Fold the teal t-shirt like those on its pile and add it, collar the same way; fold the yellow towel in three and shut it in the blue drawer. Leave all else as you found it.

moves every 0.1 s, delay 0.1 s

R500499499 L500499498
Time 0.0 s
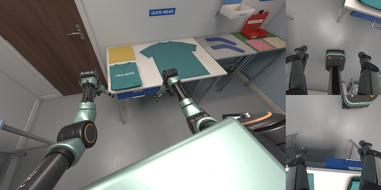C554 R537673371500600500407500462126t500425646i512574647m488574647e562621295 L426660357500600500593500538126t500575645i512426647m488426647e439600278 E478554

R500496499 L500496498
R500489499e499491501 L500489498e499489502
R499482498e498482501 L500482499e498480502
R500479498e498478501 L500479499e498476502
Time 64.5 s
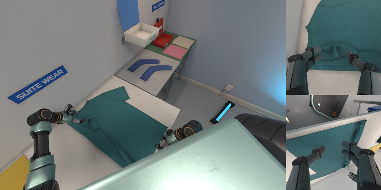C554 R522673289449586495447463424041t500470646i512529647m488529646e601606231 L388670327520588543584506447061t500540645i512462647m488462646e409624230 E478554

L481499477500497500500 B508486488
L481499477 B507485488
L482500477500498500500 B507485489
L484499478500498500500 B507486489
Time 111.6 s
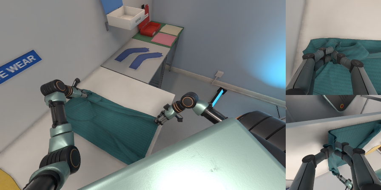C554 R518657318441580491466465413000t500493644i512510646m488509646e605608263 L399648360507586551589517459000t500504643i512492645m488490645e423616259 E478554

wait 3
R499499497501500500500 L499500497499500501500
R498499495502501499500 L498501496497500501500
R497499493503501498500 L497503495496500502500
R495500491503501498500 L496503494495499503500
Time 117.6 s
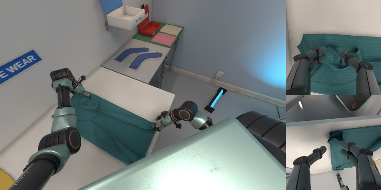C554 R516657313450586511458487410035t500473645i512526647m488525647e598614247 L399651361500597523589510455035t500527646i512474646m488474647e424604273 E478554

hold
hold
R501499503t500501500i500499500m500498500 L502501504t500498500i500501500m500501500
R502499507t500505499i500496499m500495499 L504503508501500500500t500494498i500504499m500504499
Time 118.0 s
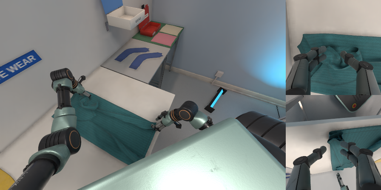C554 R516657314450586511458487410035t500473645i512526647m488525647e598613248 L399651361500597523589510455035t500527646i512474646m488474647e424604273 E478554

R503500511501500501500t500505500i500495500m500494500 L506504511t500494500i500505500m500505500
R504501512t500508500i500491500m500495500 L506505512502500500500t500495500i500508500m500509500
R504502512t500504500i500496500m500495500 L506505513t500497501i500504501m500504501
R503502511t500504500i500495500m500495500 L506507511502500500500t500495500i500504500m500505500
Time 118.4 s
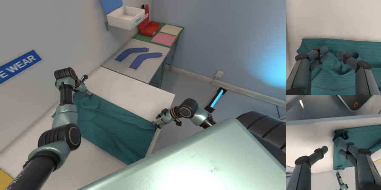C554 R517658318449585512458487410023t500480645i512520647m488520647e601612253 L401654367500597525589511455023t500520645i512480646m488480647e425600276 E478554

R502502508t500504500i500495500m500495500 L505508508t500495500i500505500m500505500
R501503506500500500500t500504500m500495500 L503509504t500495500i500505500m500506500
R500506503t500504500i500496500m500496500 L501511502i500505500
R499510501t500502499i500498499m500497499 L500514501500500500500t500497499i500502499m500503499
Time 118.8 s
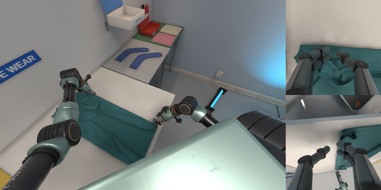C554 R518659322449585512458487410013t500484645i512515647m488514647e600613255 L403658370500597526589512456013t500515646i512485647m488486647e425597279 E478554

R499511500t500502500i500498500m500498500 L500515499498500500500t500493497i500505498m500506498
R499511500t500503499i500497499m500497499 L499513498498500500500t500498499i500502499m500502499
R499507498500500500500t500508497i500494498m500494498 L498508496497500501500t500495498i500504499m500505498
R498503494499500500500t500501500i500499500m500499500 L496503491495500501500t500493497i500506498m500506498
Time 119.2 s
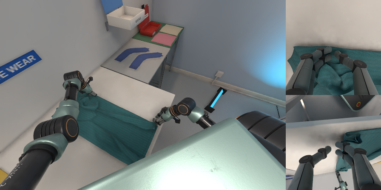C554 R518664323449585511458487410008t500486645i512512646m488512646e597615253 L404664371500597524589511455004t500510644i512489645m488490646e424594281 E478554

R495500489499500501500t500504499i500497499m500496499 L493500484493500502500t500492497i500507498m500507498
R493500485499499501500t500496502i500503501m500503501 L489500478493500502500
R492499483498499501500i500502501m500503501 L488499476493500502500t500508504i500495503m500493503
R491499483 L489499476493500502500i500494503
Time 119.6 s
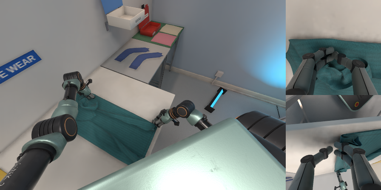C554 R516665319448585510458485410002t500490644i512510645m488509645e594617249 L400665365498599515588509454000t500504642i512494644m488495644e423594280 E478554

R493499486 L491499480495500502500m500494502
R497499493499500500500 L495499489
Lm500498500
hold
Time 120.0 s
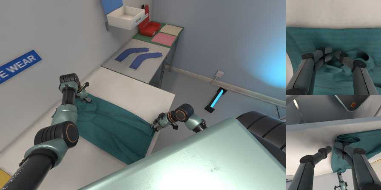C554 R514665314448585508459483410007t500487645i512511646m488512646e590618244 L397665357495600508588508454006t500512645i512489647m488489647e423599277 E478554

L500499499t500501500m500499500
hold
hold
R501499500 L499498496499500501500t500501500
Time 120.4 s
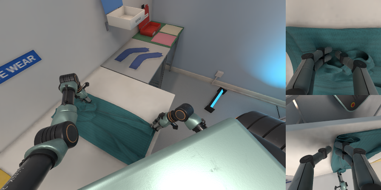C554 R513665314447585508459483411007t500487645i512511646m488512646e590618244 L396665357495600508588508454007t500513645i512489647m488488646e423599277 E478554

R501499501 L498497494
R502499502 L498496493498500501500
R502499502 L496496491497499502500
R503498503 L495496490497499502500
